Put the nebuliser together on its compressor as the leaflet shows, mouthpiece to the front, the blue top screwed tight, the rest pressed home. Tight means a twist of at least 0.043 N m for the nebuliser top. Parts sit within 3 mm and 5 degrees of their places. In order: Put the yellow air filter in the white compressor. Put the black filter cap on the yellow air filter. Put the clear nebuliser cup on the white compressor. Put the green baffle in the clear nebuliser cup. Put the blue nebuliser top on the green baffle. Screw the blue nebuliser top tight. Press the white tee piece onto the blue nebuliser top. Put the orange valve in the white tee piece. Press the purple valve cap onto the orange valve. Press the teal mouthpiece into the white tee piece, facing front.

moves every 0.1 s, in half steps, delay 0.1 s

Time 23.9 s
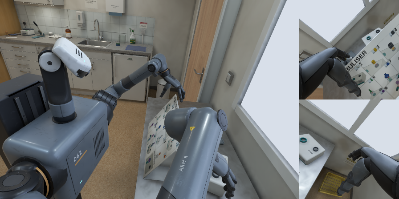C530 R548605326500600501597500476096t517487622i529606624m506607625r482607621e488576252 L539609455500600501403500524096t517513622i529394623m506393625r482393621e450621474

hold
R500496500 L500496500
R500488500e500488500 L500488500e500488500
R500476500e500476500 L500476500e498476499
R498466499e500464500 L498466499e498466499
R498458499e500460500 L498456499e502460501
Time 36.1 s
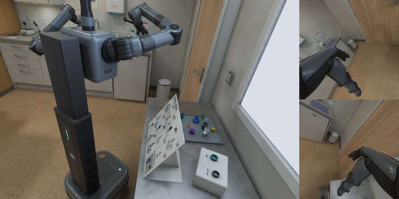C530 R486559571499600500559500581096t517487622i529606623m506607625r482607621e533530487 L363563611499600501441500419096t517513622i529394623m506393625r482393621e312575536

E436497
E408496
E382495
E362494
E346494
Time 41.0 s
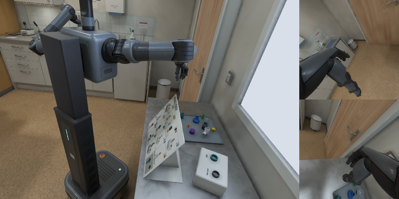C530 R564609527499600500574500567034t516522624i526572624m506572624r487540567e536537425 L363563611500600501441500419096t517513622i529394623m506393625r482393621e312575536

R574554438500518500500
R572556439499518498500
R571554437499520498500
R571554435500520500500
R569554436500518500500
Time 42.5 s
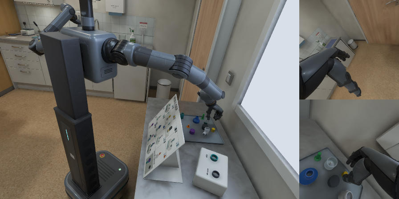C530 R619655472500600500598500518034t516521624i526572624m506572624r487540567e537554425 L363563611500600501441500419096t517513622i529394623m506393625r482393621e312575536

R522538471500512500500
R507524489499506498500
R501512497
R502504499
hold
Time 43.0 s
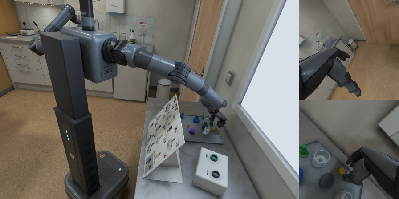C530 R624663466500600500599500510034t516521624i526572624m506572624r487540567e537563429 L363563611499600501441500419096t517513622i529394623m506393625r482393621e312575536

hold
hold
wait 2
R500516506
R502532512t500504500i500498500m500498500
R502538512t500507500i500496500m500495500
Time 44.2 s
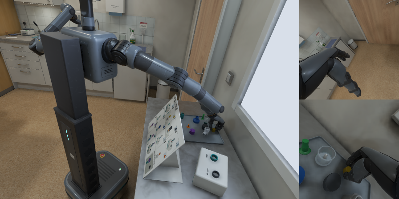C530 R624672468500600500599500510020t517529624i525567624m506565625r487540567e537571433 L364563611499600501441500419096t517513622i529394623m506393625r482393621e312575536

Rt500499500m500501500
Ri500496500m500501499
R500496500500502500500i500496500
R499478498500506500500t500504499i500501500m500498499
R497460492500510500500t501509498i500500499m500496499r500500499
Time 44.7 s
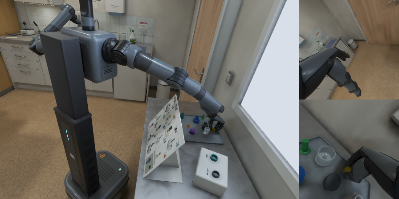C530 R624671468500600500600500510019t516528624i525562625m506565624r487540567e537571433 L363563611499600501441500419096t517513622i529394623m506393625r482393621e312575536

R490448470500520500500t501510498r500500497
R480446448500530500500i500497499m500496499
R473446427500534500500r500500497
R469450418501536502500t501508498i500496499m500495498r500500497
R467454410501538502500t501509497i500495499m500494498r500500497
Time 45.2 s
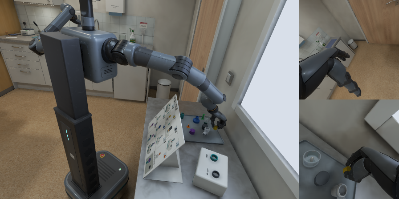C530 R620658457501600500599499489016t517532624i525563624m506564624r487540564e537554425 L363563611499600501441500419096t517513622i529394623m506393625r482393621e312575536

R463458407500538500500t501510497r500500497
R462464403498538501500r500500497
R461466401499538503500
R463470401501538502500r500501498
R463474401501536502500
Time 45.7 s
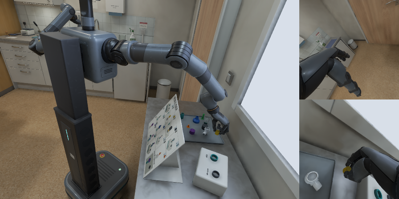C530 R610647432500600500589500454015t517532623i525563624m506564624r487540559e531538415 L363563611499600501441500419096t517513622i529394623m506393625r482393621e312575536

R463478401500536500500
R463480399498536501500r500501499
R461482401499536503500
R463484399500538500500
R463486401500538500500
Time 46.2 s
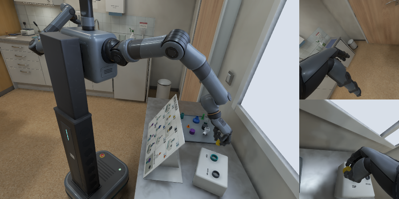C530 R600641404500600500568500426015t517532623i525563624m506564624r487542557e525528411 L363563611499600501441500419096t517513622i529394623m506393625r482393621e312575536

R463490401500536500500
R463494401500536500500
R465496406498536501500
R469502418498536501500
R474512431500532500500
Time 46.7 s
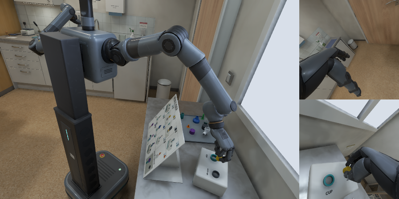C530 R590639377500600500538500407015t517532623i525563624m506564624r487542557e522525410 L363563611499600501441500419096t517513622i529394623m506393625r482393621e312575536

R484518459500522500500
R494520483500512500500
R499516498
R500508500
hold
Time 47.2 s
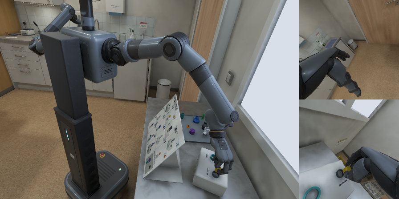C530 R586643367500600500520500402015t517532623i525563624m506564624r487542557e524529409 L364563611499600501441500419096t517513622i529394623m506393625r482393621e312575536

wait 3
R500500500
hold
hold
R503508503498500501500t501516495i499492498m500490496
R506516506t502525491i499488496m500486494
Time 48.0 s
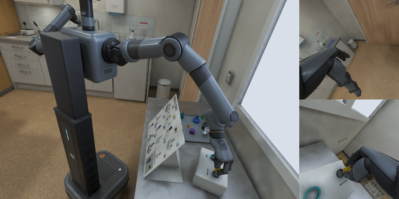C530 R586644367500600500520500402015t517532623i525563624m506564624r487542557e524530409 L363563611499600501441500419096t517513622i529394623m506393625r482393621e312575536

R506520506498500501500t502527490i499487496
R506520504m500486494
R501522504t504526490r500501499
R500522500
R500522500
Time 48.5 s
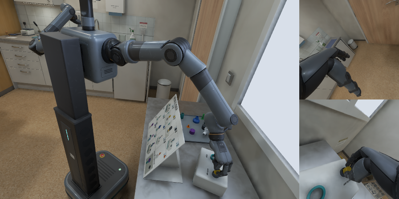C530 R587649368499600499520499402013t516532623i525561624m506563624r486542557e526535409 L364563611499600501441500419096t517513622i529394623m506393625r482393621e312575536

R500520500
R498516501501500502500
hold
hold
hold
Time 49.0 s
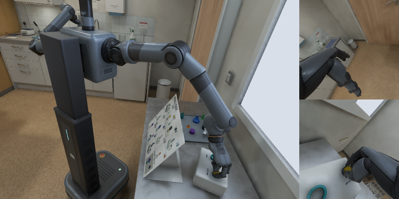C530 R587652368499600499520499402013t516533623i525561624m506563624r486543556e527537410 L363563612500600500441500419096t517513622i529394623m506393625r482393621e312575536

R500516500
R500524500
R498530501
R498536501
Rt504528489m500487496
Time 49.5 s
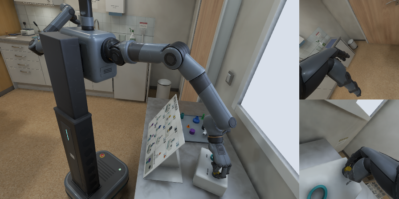C530 R587652368500600498520498402013t516532623i525561624m506563623r486543556e527539410 L362563612500600500441500419096t517513622i529394623m506393625r482393621e312575536

R498536501
hold
hold
R500518500t502515496i500494498m500493498
R500504500t500499500i500499500m500499500
R499502498i500501500m500500499
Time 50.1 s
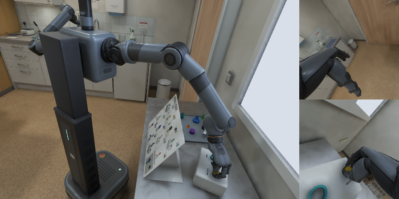C530 R587652368500600498520498402013t516532623i525562624m506563624r486543556e527539410 L362564612500600500441500419096t517513622i529394623m506393625r482393621e312575536

Rt500499500i500502500m500501500
R498500501t500499500i500503500m500503500
R498496501t500501500i500501500m500501501
R500478500t500494499i501506500m500506500r500499502
R505460502500496500500t500489500i501513500m500511501r500499505
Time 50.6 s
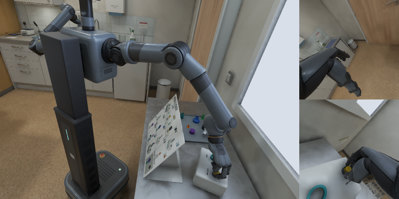C530 R587652368499600499520499402019t516529624i525564624m506565624r486543556e527537409 L363563612500600500441500419096t517513622i529394623m506393625r482393621e312575536

R515460520500486500500t501485500i502516500m500515501r500499505
R529470541500476500500i501511500m500510500r500499505
R546480565500470500500i500504500r500499505
R555492585500466500500m500501500r500499504
R556498593500466500500r500499503
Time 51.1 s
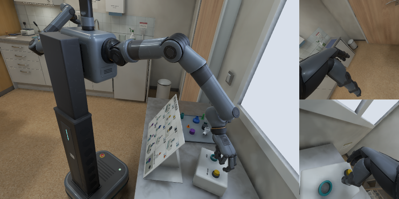C530 R593643376499600499536499407049t517514624i527580624m506580624r487541563e525531410 L363563611500600501441500419096t517513622i529394623m506393625r482393621e312575536

R551502597500466500500
R545506599500466500500
R539508601500466500500r500500501
R534510605502466499500
R530512604502466499500
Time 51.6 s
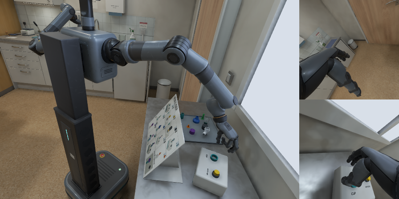C530 R607644403500600498564499423050t517513624i527580625m506580625r487540566e528534412 L363563611499600501441500419096t517513622i529394623m506393625r482393621e312575536

R525516603501466502500e517522519
R522518607500466500500e519522525
R516518609502468499500
R510522607502468499500
R504524604500466500500
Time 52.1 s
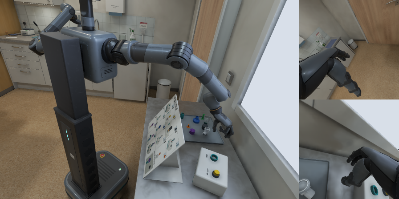C530 R614648432500600499585500448050t517513624i527580625m506580625r487540567e533541417 L363563611499600501441500419096t517513622i529394623m506393625r482393621e312575536

R500526604500466500500
R496528603500466500500
R491532603502466499500
R486536594503466501500
R485538579501468502500
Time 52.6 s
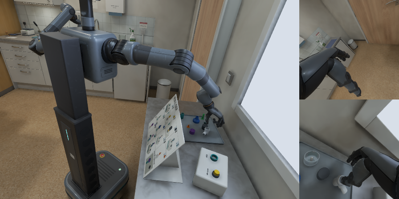C530 R613655461500600499598500478050t517513624i527580625m506580625r487540567e537549425 L363563611499600501441500419096t517513622i529394623m506393625r482393621e312575536

R490534550500476500500
R495526521502486499500
R497516503502492499500
R498510501
hold
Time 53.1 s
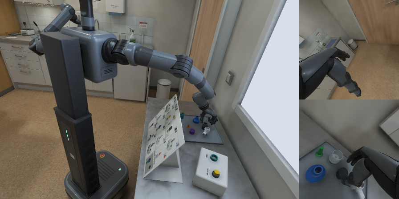C530 R611663474500600500600500498050t517513624i527580625m506580625r487540567e538555430 L363563611499600501441500419096t517513622i529394623m506393625r482393621e312575536

hold
hold
hold
hold
R498516501
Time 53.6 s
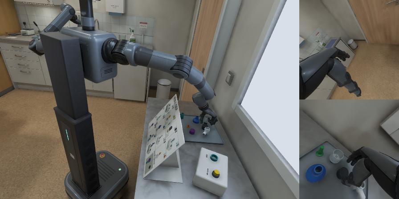C530 R611664474500600500600500498050t517513624i527580625m506580625r487540567e538556430 L363563611499600501441500419096t517513622i529394623m506393625r482393621e312575536

R498532501t500503500i500497500m500497500
R498536501t500505500i500495500m500495500
R500530500t500505500m500495500
R499518498t500505500i500495500m500495500
R499506498t500504500i500495500m500495500
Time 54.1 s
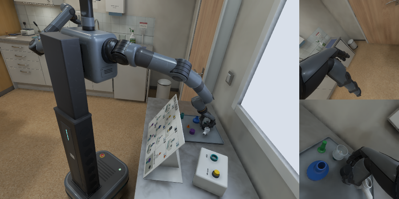C530 R611671474500600500600500498041t517518624i526575625m506575625r487540567e539561432 L364563611499600501441500419096t517513622i529394623m506393625r482393621e312575536

Rt500504500i500495500m500495500
Rt500504500i500495500m500495500
Rt500499500i500495500m500499500
Rt501517496i499493498m500493497r500500499
R500494500t503535488i499485495m500485493r500500497
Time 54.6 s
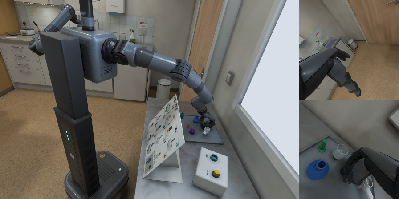C530 R611671474500600500600500498034t517519624i526569625m506570625r487540567e539561433 L363563611499600501441500419096t517513622i529394623m506393625r482393621e312575536

R500472500500504500500t506548478i498479492m500479490
R501444496500510500500t506545480i498478493m500479491r500500497
R504420482500520500500t506544480i498477492m500477491r500500497
R509408465500526500500t506542480r500500497
R512412443500530500500r500500497
